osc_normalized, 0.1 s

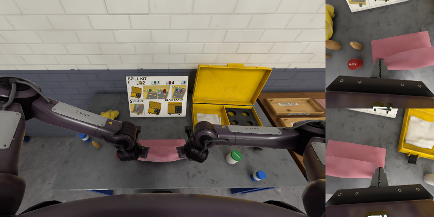R 372 -122 152, 38 0 -92, 23 -97 10, 2. L 371 118 153, 38 0 -93, -23 -97 -9, 2. Base. Head 0 52. Camera 131 -1 795, 62 0 -78, 0 -100 0

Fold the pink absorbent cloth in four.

[-0.014, 0.007, -0.049, 0.005, 0.038, -0.029, 1.00, -0.012, 0.003, -0.040, -0.014, 0.037, 0.014, 1.00, 0.000, 0.000, 0.000, 0.000, 0.000]
